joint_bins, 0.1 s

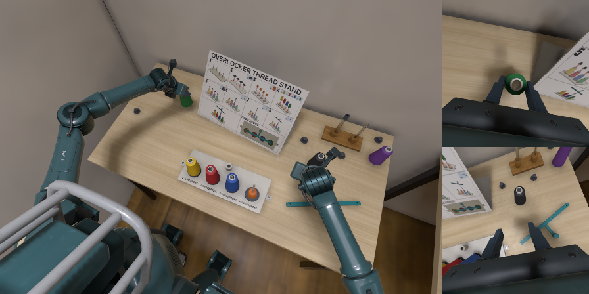R joints 93 63 -85 108 -106 77 46, 528 -301 212, 46 0 -89, 0 -100 0, 53. L joints 94 35 -108 60 -93 53 29, 690 296 116, 47 1 -88, 0 -100 -1, 42. Torso joints 375. Base. Camera 181 -207 963, 37 24 -90, 46 -88 -5

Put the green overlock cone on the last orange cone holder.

128 128 128 128 128 128 128 122 134 129 127 144 123 133 142 75 128 128 128 128
